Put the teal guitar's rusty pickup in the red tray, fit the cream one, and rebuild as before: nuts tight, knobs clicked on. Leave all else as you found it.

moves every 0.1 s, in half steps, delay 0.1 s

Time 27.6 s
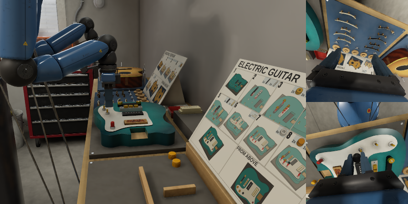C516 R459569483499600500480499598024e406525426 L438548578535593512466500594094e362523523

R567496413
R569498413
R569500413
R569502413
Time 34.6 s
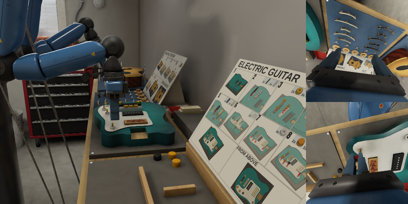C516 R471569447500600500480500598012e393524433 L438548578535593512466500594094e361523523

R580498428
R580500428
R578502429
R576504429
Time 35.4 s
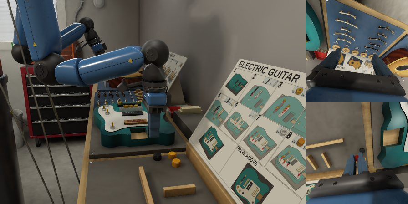C516 R504572416499600500480500598012e427526434 L438548578535593512466500594094e361523523

R511582490
R502572499
R499552503
R499530503
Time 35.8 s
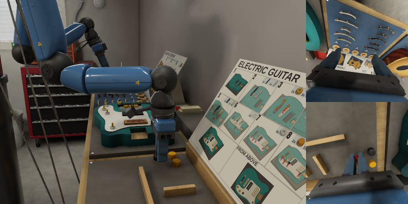C516 R508589412500600500480500598012e431525433 L438548578535593512466500594094e362523523

R499514503
hold
R500502500
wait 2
R500502500500500500511
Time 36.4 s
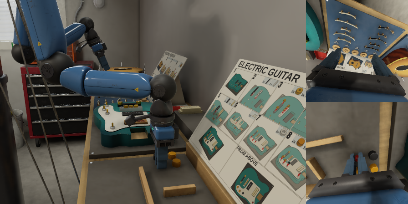C516 R508593413500600500480500598012e431525433 L438548578535593512466500594094e361523523

hold
hold
hold
hold
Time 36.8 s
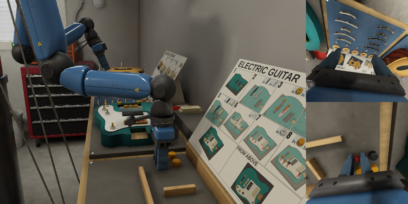C516 R508593413500600500480500598023e431525433 L438548578535593512466500594094e361524523

hold
R500484500
R500458500
R497432505500512500500
R492414515500534500500
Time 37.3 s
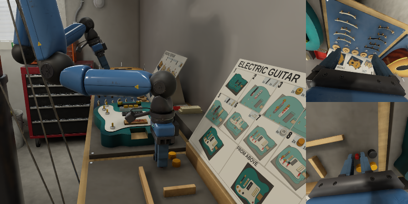C516 R508589413500600500480500598023e431525433 L438548578535593512466500594094e362524523

R479414534500550500505
R466430557501558502500
R455456577501558502500
R450480587501552502500
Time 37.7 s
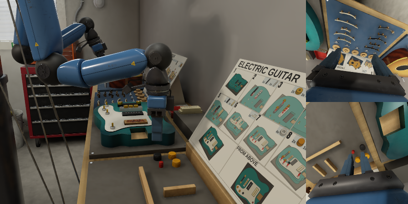C516 R504571420501600500513500599028e426526435 L438548578535593512466500594094e362524523

R445496591501548502500
R446500593500548500500
R446502593502546499500
R446502593502546499500
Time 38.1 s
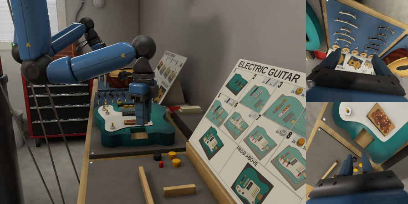C516 R493569440500600499549501587028e414527437 L438548578535593512466500594094e361524523

R446502593503546501500
R446502593503546501500
R448502592502546499500
R448502594502546499500
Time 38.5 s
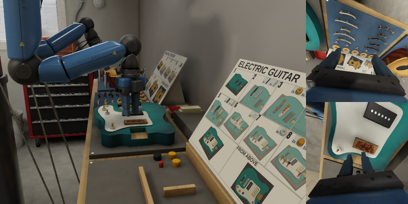C516 R481569460500600499576500565028e407526433 L438548578535593512466500594094e361524523

R446502595503546501500
R446502593501546502500
R446502593501546502500
R446502595503546501500
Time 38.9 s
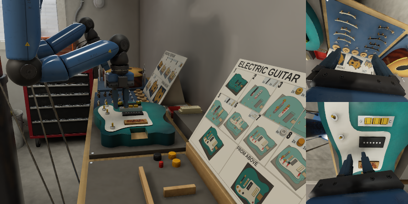C516 R469569480500600499594500535028e409526431 L438548578535593512466500594094e362524523

R446502595502546499500
R446502595502546499500
R450502585503542501500
R458500572503536501500
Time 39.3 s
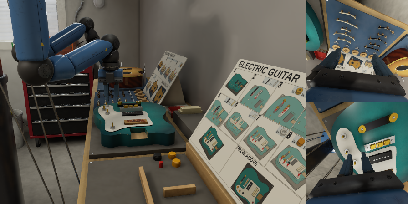C516 R457570501501600499600499501028e415527435 L438548578535593512466500594094e361524523

R471500553503526501500
R483500531501514502500
R492500513501506502500
R497500505
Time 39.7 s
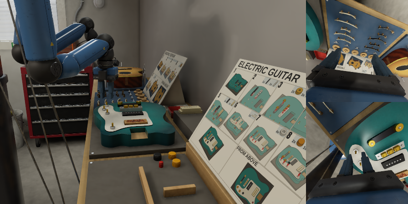C516 R451570512500600499598500482028e418526441 L438548578535593512466500594094e361524523

hold
hold
hold
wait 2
R500500500
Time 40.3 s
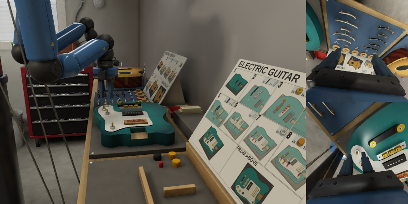C516 R450570513500600500598500481028e418526442 L438548578535593512466500594094e361523523

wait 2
R500520500
R500540500
R500542500
R500534500500502500480
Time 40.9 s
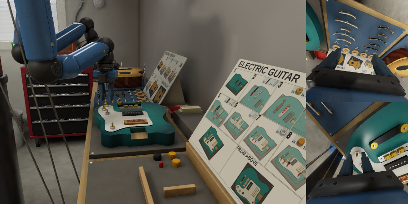C516 R450574513499600500598500481028e418526441 L438548578535593512466500594094e361524523

R500520500
hold
R498500501
hold
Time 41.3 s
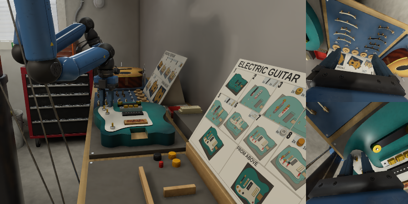C516 R450579513499600500598500480020e418526441 L438548578535593512466500594094e362523523

hold
R500500500500490500500
R500500500500450500500
R500500500500406500500
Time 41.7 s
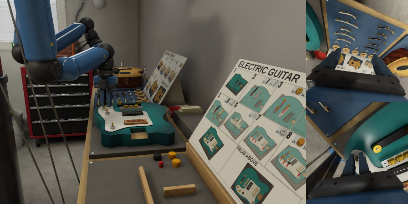C516 R450579513500600500599500483016e418526441 L438548578535593512466500594094e362523523

R500500500500386500500
R500500500502382499500
R500500500502382499500
R500500500500382500500
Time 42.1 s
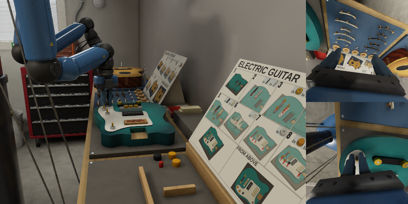C516 R450579513500600500581500558016e418526441 L438548578535593512466500594094e361523523

R500500500500384500500
R500500500500384500500
R500500500500382500500
R500500500500382500500
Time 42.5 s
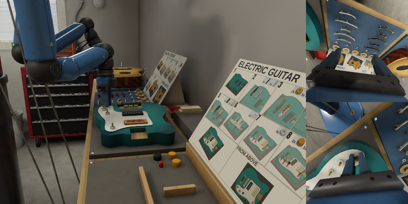C516 R450579513500600500506500600016e418526440 L438548578535593512466500594094e361523523

R500500500500382500500
R500500500500382500500
R500500500500382500500
R500500500500382500500
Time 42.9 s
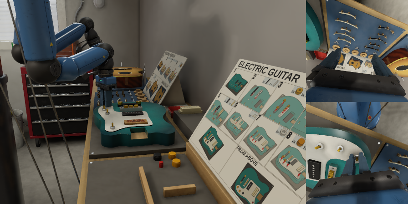C516 R450579513500600500425500566016e418526440 L438548578535593512466500594094e362523523

R500500500500382500500
R500500500500384500500
R500500500500384500500
R500500500500382500500
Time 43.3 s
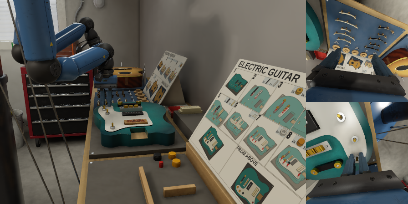C516 R450579513500600500401500483016e418526440 L438548578535593512466500594094e362524523

R500500500500382500500
R500500500500382500500
R500500500500382500500
R500500500500382500500
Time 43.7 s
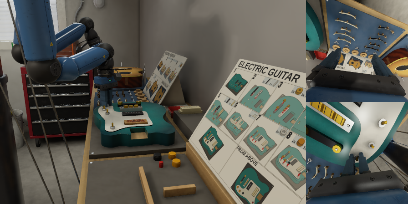C516 R450579513500600500452500412016e418526440 L438548578535593512466500594094e361523523

R500500500500384500500
R500500500500384500500
R500500500500382500500
R500500500500390500500
